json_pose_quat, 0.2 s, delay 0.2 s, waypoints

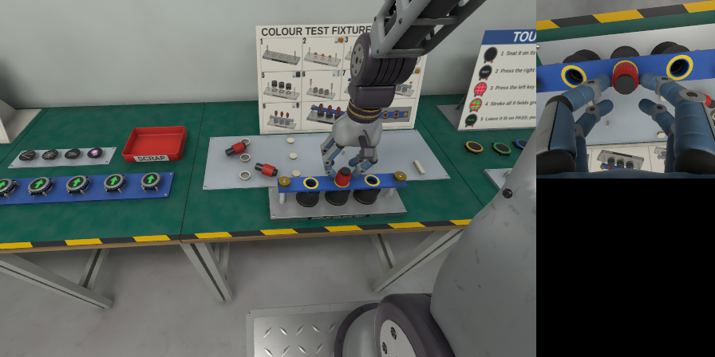R 667 -18 120, 0 -1 -100, 8 100 -1, 34, tips 18 -25 147, 18 25 147, -18 25 146, -18 -25 146. Base. Head -4 51. Camera 298 185 546, 63 -4 -78, -7 -100 0
{"arm": {"position": [0.667, -0.018, 0.120], "rotation": [0.001, 0.040, 0.999, -0.003], "gripper": 0.034, "thumb": [0.018, -0.025, 0.147], "index": [0.018, 0.025, 0.147], "middle": [-0.018, 0.025, 0.146], "ring": [-0.018, -0.025, 0.146]}, "base": [0.000, 0.000, 0.000], "head": [-0.066, 0.887]}

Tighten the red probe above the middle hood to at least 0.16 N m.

{"arm": {"position": [0.660, -0.004, 0.120], "rotation": [-0.003, -0.430, 0.903, -0.001], "gripper": 0.030, "thumb": [0.018, -0.021, 0.146], "index": [0.018, 0.022, 0.147], "middle": [-0.018, 0.023, 0.146], "ring": [-0.018, -0.022, 0.147]}}
